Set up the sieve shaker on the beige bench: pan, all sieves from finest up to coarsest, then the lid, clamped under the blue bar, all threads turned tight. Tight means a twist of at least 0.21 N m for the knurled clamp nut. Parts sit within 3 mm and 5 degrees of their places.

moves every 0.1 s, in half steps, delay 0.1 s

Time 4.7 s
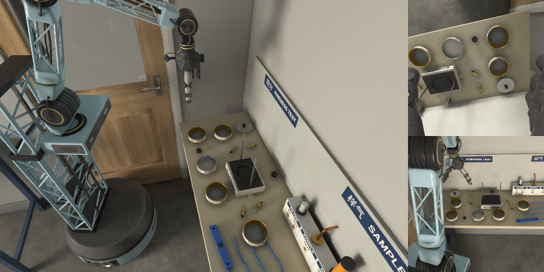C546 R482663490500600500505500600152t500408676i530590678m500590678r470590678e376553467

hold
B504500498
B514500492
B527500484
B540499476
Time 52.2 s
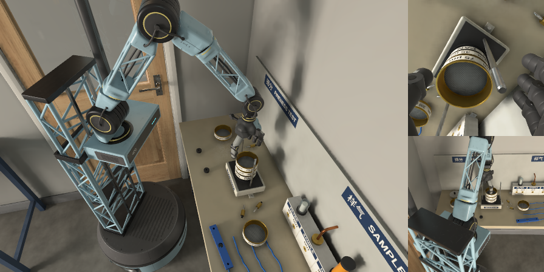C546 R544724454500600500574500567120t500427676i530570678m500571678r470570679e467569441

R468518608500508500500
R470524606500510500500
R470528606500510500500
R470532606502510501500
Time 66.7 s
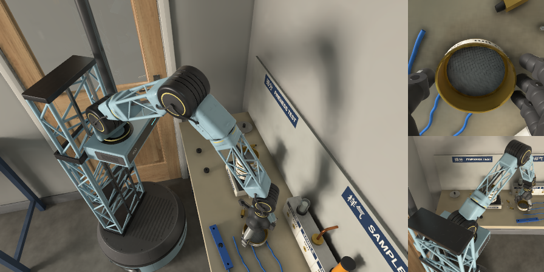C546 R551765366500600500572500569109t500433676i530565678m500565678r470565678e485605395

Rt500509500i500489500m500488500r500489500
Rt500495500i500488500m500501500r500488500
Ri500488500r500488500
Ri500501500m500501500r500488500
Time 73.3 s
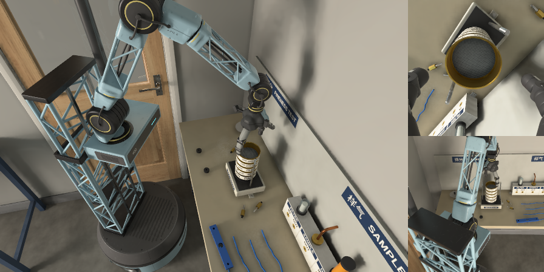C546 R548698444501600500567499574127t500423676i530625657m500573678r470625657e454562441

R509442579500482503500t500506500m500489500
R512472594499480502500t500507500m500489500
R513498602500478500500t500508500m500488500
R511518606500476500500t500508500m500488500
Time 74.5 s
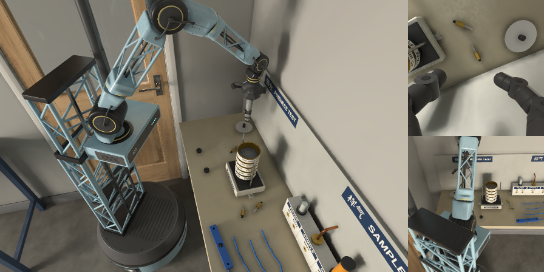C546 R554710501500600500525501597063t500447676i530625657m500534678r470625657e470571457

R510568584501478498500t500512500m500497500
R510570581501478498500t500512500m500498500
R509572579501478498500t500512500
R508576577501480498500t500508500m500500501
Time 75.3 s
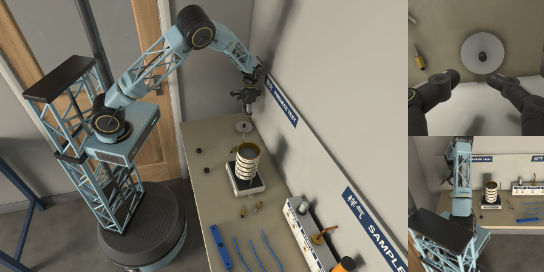C546 R557741533499600499496501600036t500466676i530625657m500525677r470623658e491593476

R500568510t500503500r500505496
R500552500r500505496
hold
R498504499
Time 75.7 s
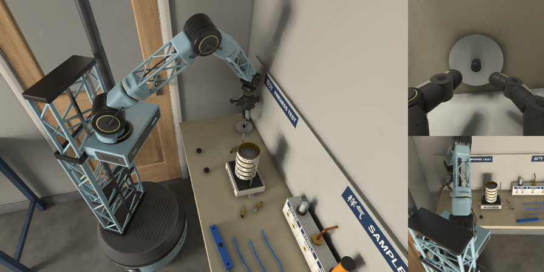C546 R557754535499600499493501600037t500468676i530623658m500529678r470624658e497602480

hold
R500500500
R500506500
R500516500
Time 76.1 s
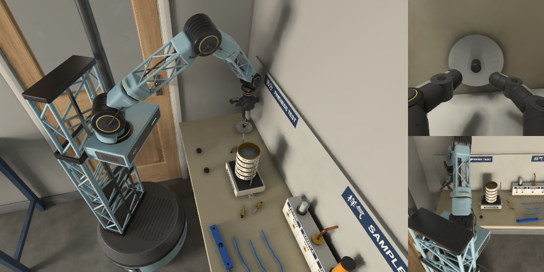C546 R557754535500600500493500600037t500468676i530623658m500529678r470625657e497602480

R500528500500498500500
R500536500
R500536500
R498534499
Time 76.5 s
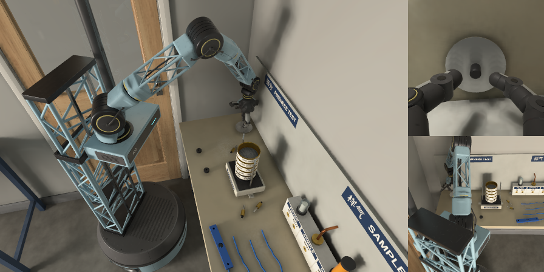C546 R557760535500600500493500600037t500468676i530623658m500529678r470625657e499606481

R501524498
hold
hold
hold
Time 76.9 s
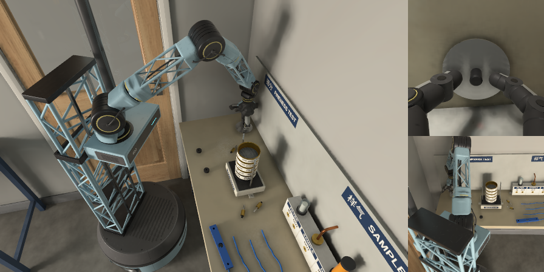C546 R557764535500600500493500600037t500468676i530623658m500529678r470625657e501609483

R497500500
Rt500502500m500498500
Rt500506500m500495500
Rt500509500m500491500
Rt500511500m500489500
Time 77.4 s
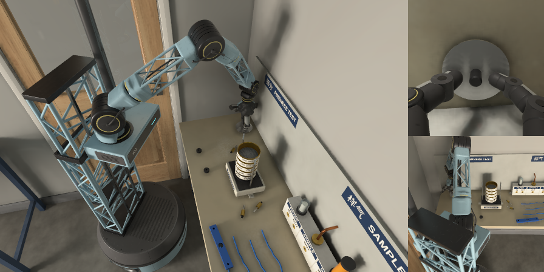C546 R557764535500600500493500600034t500470676i530623658m500527678r470625657e501609483

Rm500492500
Rt500505499i500500499m500494498r500498501
Rt500501500i500501499m500499500r500499500
Rt500505498i500501499m500492497r500498501
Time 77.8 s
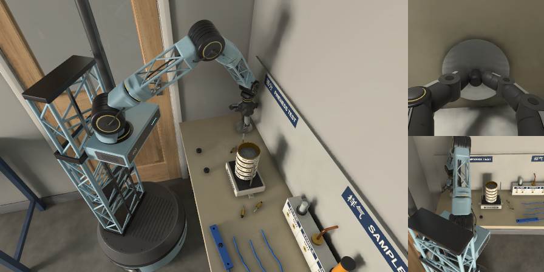C546 R557764535500600500493500600015t500479676i530623659m500518678r470625657e501609483

Rt500510496i500499501m500485494r500495504
Rt500515494i500495504m500478491r500494505
R500496500i500492506r500492506
R500480497500502500500i500491507r500492506
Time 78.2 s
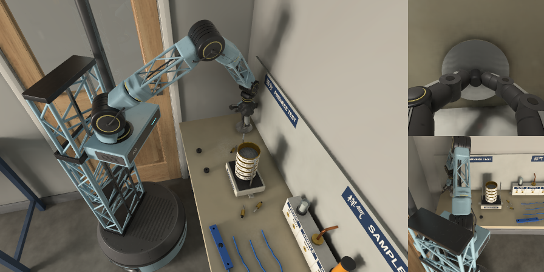C546 R557764535500600500493500600012t500481675i530619662m500516677r470620660e501609483

R499460492i500492506r500492505
R499442476500506500500i500492505r500492505
R497430459500510500500i500496502r500492505
R495422442500514500500
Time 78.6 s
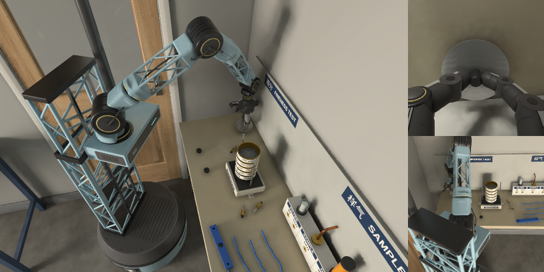C546 R557757533500600500495500600012t500481675i530609669m500516677r470611667e498604480

R492414435500516500500i500496502r500494504
R492414430500518500500i500493504r500494504
R491416427500520503500i500492504r500494504
R493416425500520503500i500494503r500493504
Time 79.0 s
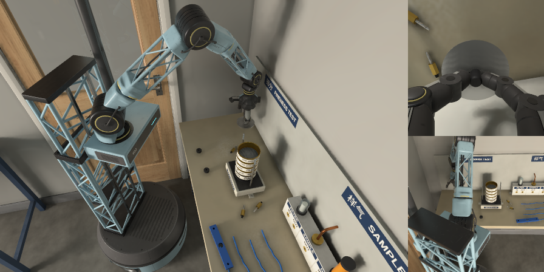C546 R556740520501600500506500600012t500481675i530604672m500516677r470604671e490590471

R493416425499522502500i500495502r500493504
R490418426499522502500i500495502
R491420424499524502500
R491422421500524500500
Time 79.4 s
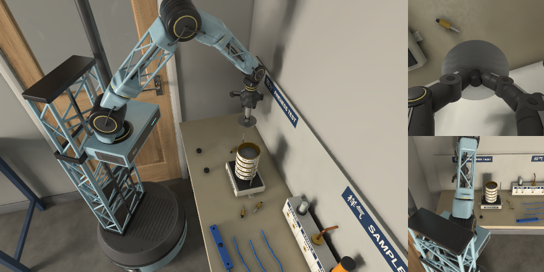C546 R554723505500600500521500598012t500481675i530597675m500516677r470596676e479578461

R492424420500524500500
R490424419499524502500
R492428417499524502500
R491430414499524502500
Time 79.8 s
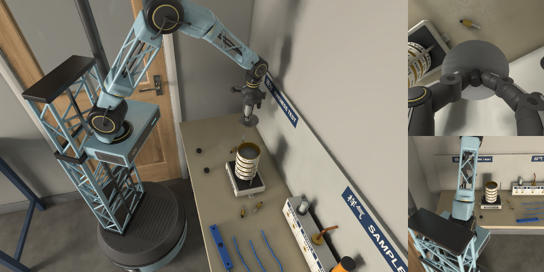C546 R553707488501600500538500593012t500481675i530595676m500516677r470595677e466568453

R491432411499524502500
R491436409499522502500
R489442407500522500500
R487454403500520500500
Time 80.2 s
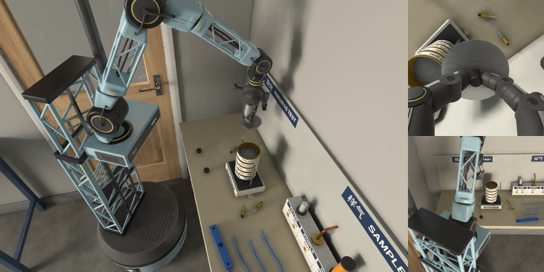C546 R551691467500600500555500584012t500481675i530595676m500516677r470595677e453561447

R488468402499520502500
R491496409499518502500
R494524424499514502500
R493558444500514500500
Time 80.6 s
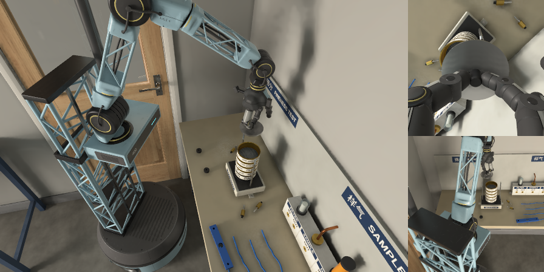C546 R549687448500600500566500575012t500481675i530595676m500516677r470595677e450559442

R494582462500512500500
R496584479500510500500
R499570492499506502500
R500540500
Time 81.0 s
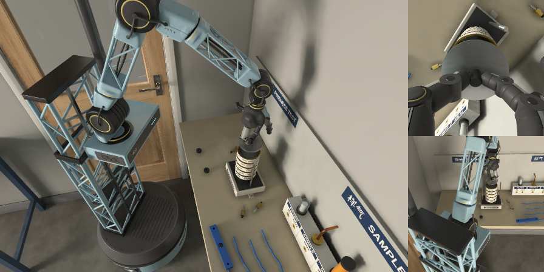C546 R548703440499600501572500570012t500481675i530595676m500516677r470595677e458564439

R499514502498500499500
hold
hold
R499504502501500498500
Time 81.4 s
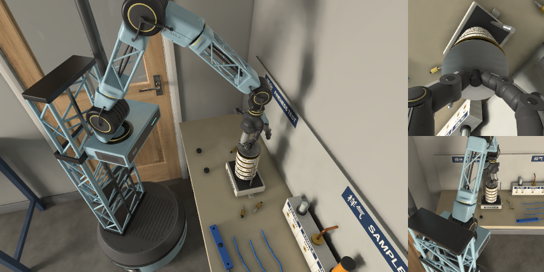C546 R548706441500600500572500569012t500481675i530595676m500516677r470595677e458564439

R496510502504500498500
R496512502
R497512500
R500512500
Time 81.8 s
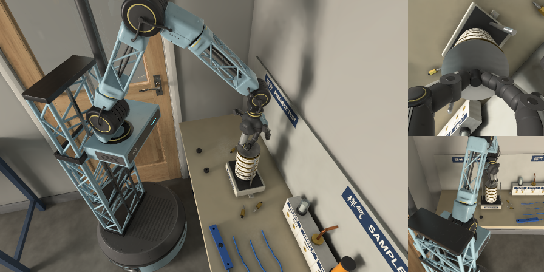C546 R547708441500600501572499569012t500481675i530595676m500516677r470595677e459565438

R500510500
R500508500
R500506500
hold
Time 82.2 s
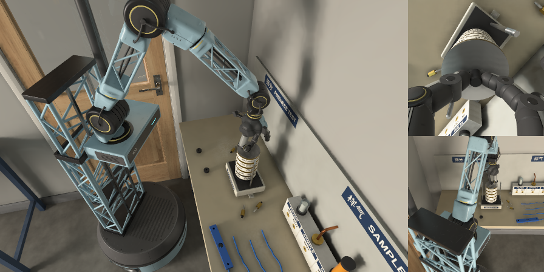C546 R547710441500600502572499569012t500481675i530595676m500516677r470595677e460565438

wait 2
R500502500t500510497m500484494
Rt500503499m500495498
R500500500t500499500m500501500
hold
Rt500499500
Rt500499500m500501500
Rt500497500m500502500
Rt500492500i500510495m500508500r500510495
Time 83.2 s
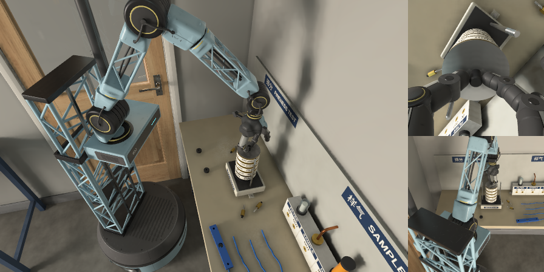C546 R547711441500600502572499569016t500479676i530595676m500518678r470595677e460565438

Rt500491500i500519489m500509500r500517491
Rt500494500i500520488m500507500r500522486
Rt500497500i500519487r500519487
Ri500513490
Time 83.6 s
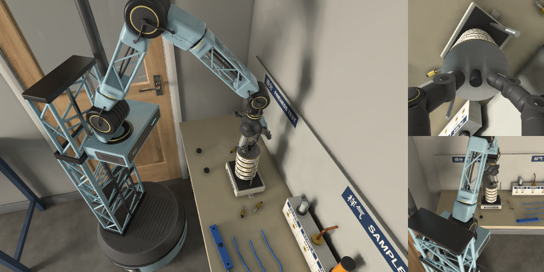C546 R547711441500600502572499569032t500471676i530612666m500527678r470613667e460565438

R500498500r500508493
R500488500i500505496r500504496
R500472500r500503497
R500456500
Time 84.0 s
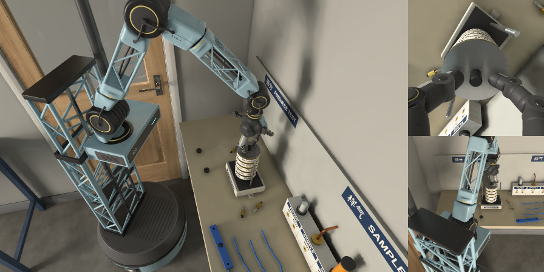C546 R548709441500600502572499569033t500471676i530623658m500527678r470620661e459565438

R500448500
R500464500r500505496
hold
R500500500
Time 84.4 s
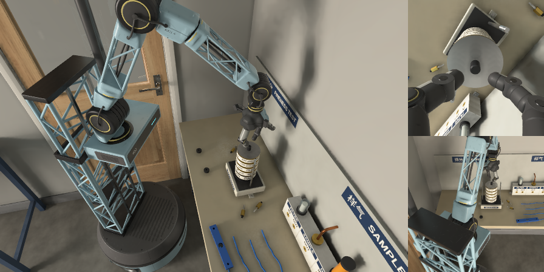C546 R547701441501600502572498570033t500471676i530624657m500527678r470623659e455562439

Rr500501499
Rt500507501i500494505m500506500r500497503
Rt500514496i500492507m500509502r500492507
Rt500516494i500492506m500509502
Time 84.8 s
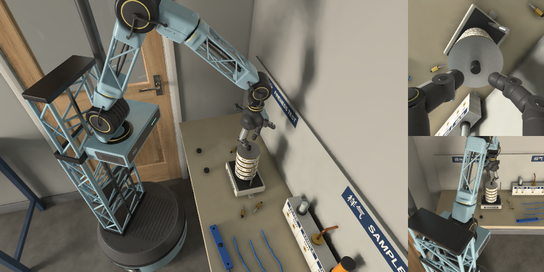C546 R547701441500600502572499569033t500472676i530624658m500528678r470624657e455562439

Rt500516493i500492506m500509501r500492507
Rt500515493i500492506m500509501r500492506
Rt500512495i500491506m500509501r500495504
Rt500511496i500491506m500509501r500499500
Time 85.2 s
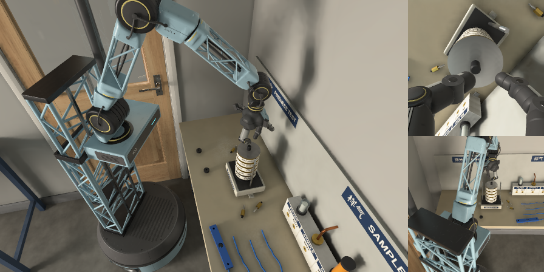C546 R547701441500600502572499569027t500489670i530613666m500539680r470614666e455562439

Rt500510496i500492505m500509500r500503498
Rt500510496i500493504m500510500
Rt500510496m500510500
Rt500509496m500510500r500502499
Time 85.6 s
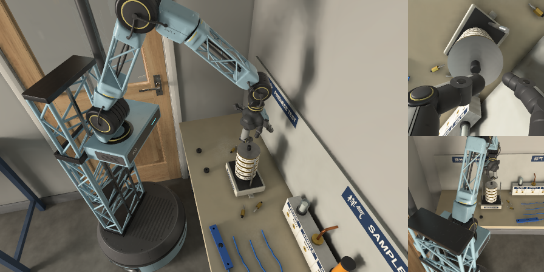C546 R547701441500600502572499569026t500501665i530604672m500550680r470612668e455562439

Rt500509496i500497501m500510500
Rm500510499r500499501
R500498497t500505497i500495502m500516498r500496503
R494486488501502498500i500495502m500515498
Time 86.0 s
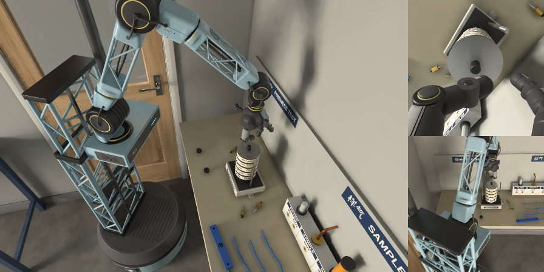C546 R547701441500600502572499569028t500511661i530599674m500562681r470613667e455562439

R485474473502504497500t500501498i500495502m500511498r500499501
R470478448502504497500i500495501
R457492425502506497500i500496501
R451510410504508495500i500496501
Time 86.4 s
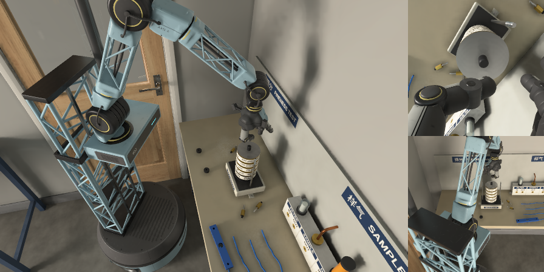C546 R544697435502600503573497568039t500513659i530594676m500576678r470610669e450560438

R448522405505510494500t500500499i500495501r500502499
R448532405506510492500i500495501
R449536406506510492500i500495501
R448542408505512494500t500501500i500495501r500498501
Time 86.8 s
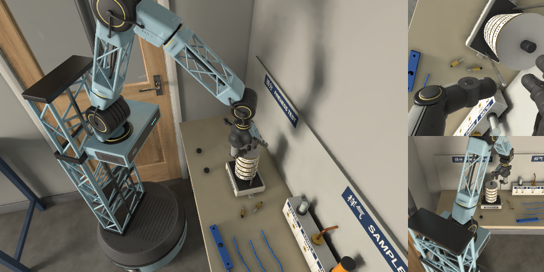C546 R534701416507600506577491563040t500514657i530588677m500576678r470611668e443558431

R449544409505512494500t500502498i500495501r500497502
R451548410505512491500t500502496i500495500r500496502
R450552412505512491500i500496500r500496502
R450556415505512491500t500501496i500496500r500496502
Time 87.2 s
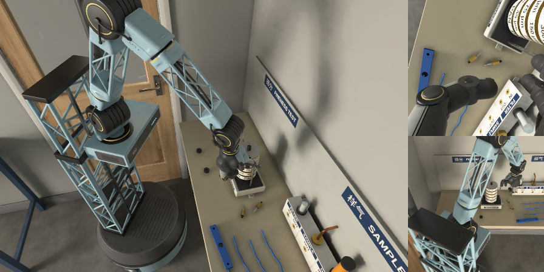C546 R525710397513599509581484556038t500515655i530582678m500576678r470609670e440560421

R453560417505512491500i500496500r500495503e495522432
R455564418505512491500t500499500r500494503
R455568421505512491500t500499503
R455572424505512491500t500498505
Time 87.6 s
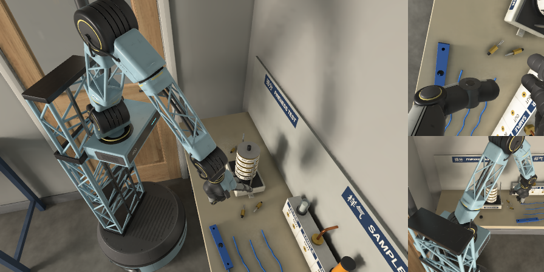C546 R515723379520597512585476548037t500516652i530577678m500576678r470603673e439565406

R457576428503512490500r500496501
R462580435502512491500
R465586441502510491500r500496501
R472594452502508491500r500495502
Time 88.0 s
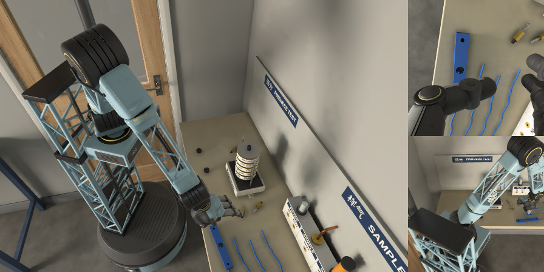C546 R507739364527595513587470539040t500513658i530577678m500576678r470597675e435575385

R475596460502508494500t500500501r500494502
R486586476501506496500
R494570488501504496500r500496501
R498540499500502497500r500496501
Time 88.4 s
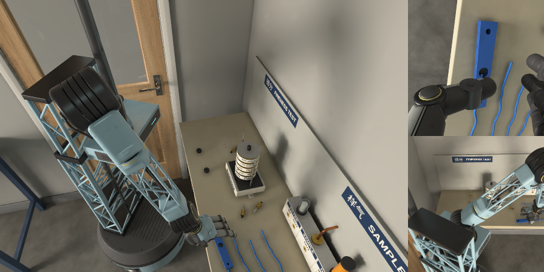C546 R502758355532594513587465534040t500513658i530577678m500576678r470591677e431590366

R498514499498502499500r500496501
Rr500496500
Rr500496500
R499502502r500496500
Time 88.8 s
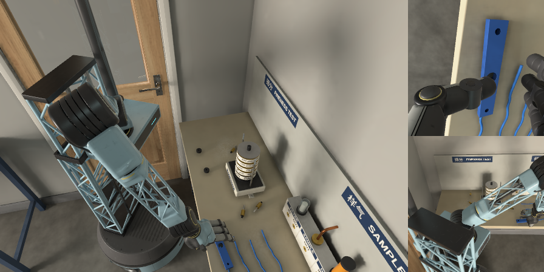C546 R502763354534593512587464533040t500513659i530577678m500576678r470586678e430595361

R498512503r500495500
R496526505r500494501
R498542503500502500500r500494500
R499548502
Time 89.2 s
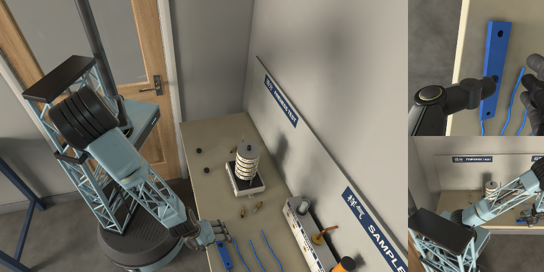C546 R501766355533593513587464533040t500513659i530577678m500576678r470581678e430597359

R499542502
R500530500
R500516500
Rt500498502
